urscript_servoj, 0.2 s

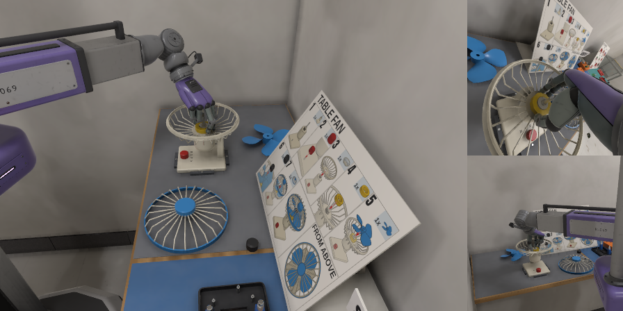R joints -62 87 116 -37 -89 94, 438 483 131, 1 1 -100, 86 -51 0, 42, tips 11 17 122, 26 74 123, 7 76 123, -7 29 65, -17 31 57. Torso joints 709. Camera 718 -220 596, -21 77 -61, 96 27 1
servoj([-1.0749, 1.5245, 0.116, -0.6485, -1.5488, 1.6347])
rq_move(139)
set_thumb([0.011, 0.017, 0.122])
set_index([0.026, 0.074, 0.123])
set_middle([0.007, 0.076, 0.123])
set_ring([-0.007, 0.029, 0.065])
set_little([-0.017, 0.031, 0.057])
set_torso([0.709])

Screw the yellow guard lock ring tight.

servoj([-1.0755, 1.5567, 0.116, -0.6483, -1.5755, 1.6165])
rq_move(103)
set_thumb([0.014, 0.011, 0.122])
set_index([0.025, 0.083, 0.123])
set_middle([0.007, 0.085, 0.123])
set_ring([-0.008, 0.029, 0.068])
set_little([-0.018, 0.032, 0.061])
